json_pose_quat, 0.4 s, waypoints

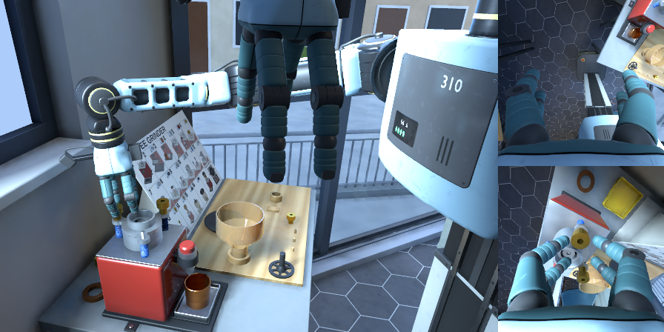R 592 -224 228, -10 -1 -100, 11 -99 0, 31, tips 19 -24 131, 19 24 131, -19 23 131, -19 -23 131. L 383 152 506, 0 0 -100, 0 -100 0, 112, tips 19 66 131, 19 -66 131, -19 -66 131, -19 66 131. Base. Camera 460 435 605, -17 -89 -42, -98 17 3
{"right": {"position": [0.592, -0.224, 0.228], "rotation": [0.003, 0.997, 0.053, -0.050], "gripper": 0.031, "thumb": [0.019, -0.024, 0.131], "index": [0.019, 0.024, 0.131], "middle": [-0.019, 0.023, 0.131], "ring": [-0.019, -0.023, 0.131]}, "left": {"position": [0.383, 0.152, 0.506], "rotation": [0.000, 1.000, 0.001, -0.001], "gripper": 0.112, "thumb": [0.019, 0.066, 0.131], "index": [0.019, -0.066, 0.131], "middle": [-0.019, -0.066, 0.131], "ring": [-0.019, 0.066, 0.131]}, "base": [0.000, 0.000, 0.000]}

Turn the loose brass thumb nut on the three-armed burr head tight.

{"right": {"position": [0.602, -0.238, 0.228], "rotation": [0.031, 0.838, 0.543, -0.044], "thumb": [0.019, -0.023, 0.131]}, "left": {"position": [0.383, 0.153, 0.506]}}
